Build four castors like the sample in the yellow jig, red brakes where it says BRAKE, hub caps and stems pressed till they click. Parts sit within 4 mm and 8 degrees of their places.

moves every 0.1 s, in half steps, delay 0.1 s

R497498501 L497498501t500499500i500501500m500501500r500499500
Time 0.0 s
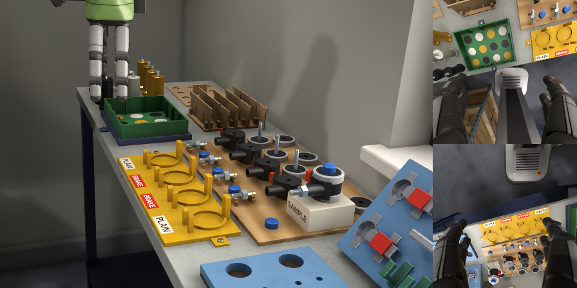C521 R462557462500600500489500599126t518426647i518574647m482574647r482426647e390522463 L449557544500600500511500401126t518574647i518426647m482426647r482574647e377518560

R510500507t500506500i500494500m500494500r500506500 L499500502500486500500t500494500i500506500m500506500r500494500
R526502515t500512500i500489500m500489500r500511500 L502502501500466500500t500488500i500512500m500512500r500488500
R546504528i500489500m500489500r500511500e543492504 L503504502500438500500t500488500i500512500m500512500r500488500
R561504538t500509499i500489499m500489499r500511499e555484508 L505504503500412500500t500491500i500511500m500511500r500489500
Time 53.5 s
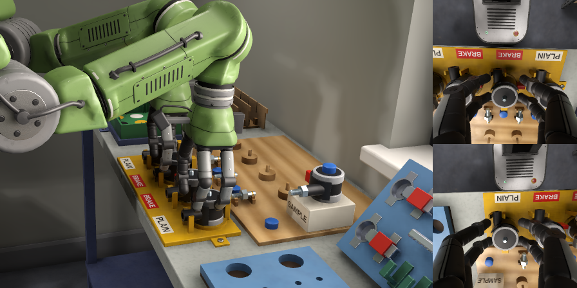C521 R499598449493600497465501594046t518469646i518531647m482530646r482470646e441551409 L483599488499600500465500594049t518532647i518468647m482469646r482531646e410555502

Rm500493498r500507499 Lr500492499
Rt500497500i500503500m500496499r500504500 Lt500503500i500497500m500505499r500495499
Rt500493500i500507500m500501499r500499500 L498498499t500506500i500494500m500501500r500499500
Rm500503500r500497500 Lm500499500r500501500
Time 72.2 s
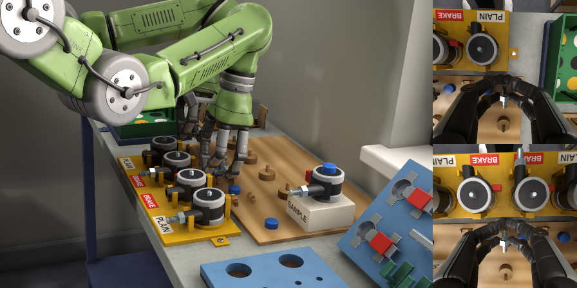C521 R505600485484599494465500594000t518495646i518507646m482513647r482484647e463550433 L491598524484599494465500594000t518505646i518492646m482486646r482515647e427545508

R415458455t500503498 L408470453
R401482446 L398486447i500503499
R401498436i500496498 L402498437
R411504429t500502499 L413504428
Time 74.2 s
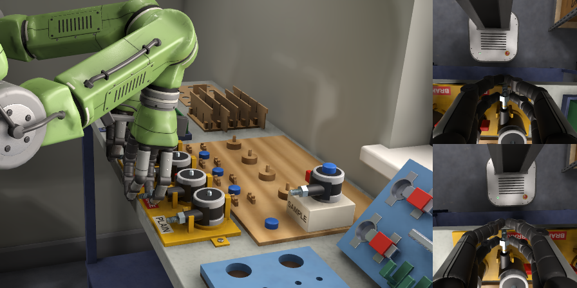C521 R475602459484598494465500594000t518495646i518507646m482513646r482484647e437555404 L460603498484598494465500594000t518505646i518492646m482486646r482515647e394547503

Le503504499
Rt500502499
Ri500497499
hold
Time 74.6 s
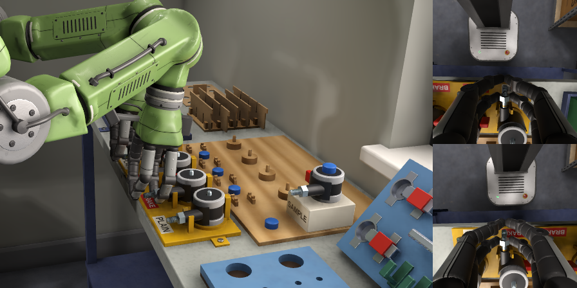C521 R476602459484598494465500594000t518494646i518507646m482513646r482484647e438554405 L462602499484598494465500594000t518505646i518492646m482486647r482515647e395547503

R500500500
hold
R504500501 L504500501
R511500502 L511500502
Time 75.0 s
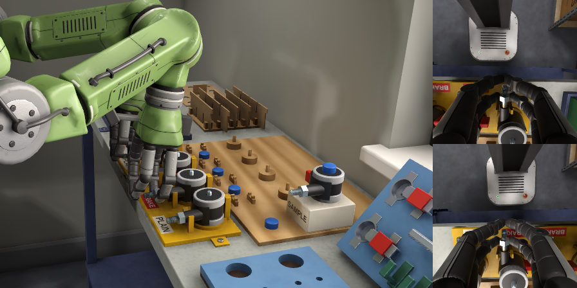C521 R476602459484598494465500594000t518494646i518507646m482513646r482484647e438554405 L462602499484598494465500594000t518505646i518492646m482486647r482515647e395547503

R516498506 L516500506
R516498506 L516500506
R509500504 L511498505
R503500502
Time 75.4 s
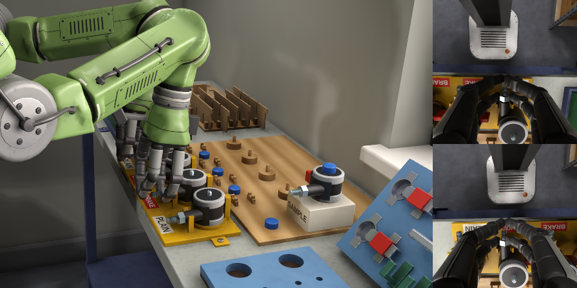C521 R479602460484598494465500594000t518494646i518507646m482513646r482484647e439554407 L465603500484598494465500594000t518505646i518492646m482486647r482515647e398547503

hold
L500500500
hold
hold
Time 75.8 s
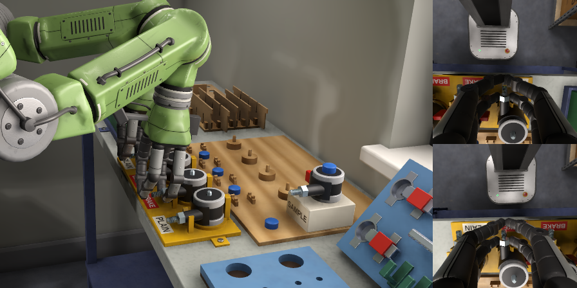C521 R479602461484598494465500594000t518494646i518507646m482513646r482484647e440554407 L465603500484598494465500594000t518505646i518492646m482486647r482515647e399547503

L498500499t500498499
R498500499t500498500i500501500m500498499r500503499 Lt500502500i500499500m500502499r500497499
Rt500489500i500509500m500503500r500499499 Lt500511501i500492501m500497500r500502500
Rt500484500i500514500m500507500r500496499 L498498499t500515501i500487501m500494500r500505500
Rm500507500r500495499 Lt500514501i500488501m500494500r500506500
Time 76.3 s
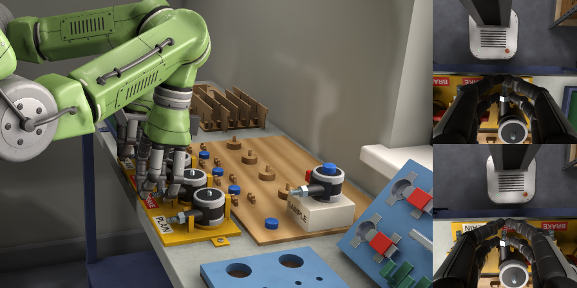C521 R479603460484598494465500594001t518492646i518509646m482514646r482483647e440554407 L465603500484598494465500594001t518508646i518491646m482485647r482516647e398547503

Rm500506500r500496500 Li500492500
R496498499m500503500 L496500499t500502500i500497500
R489500495 L489500498501500498500r500501500
R469500484502500494500t500501500e473496465 L468500491502500494500
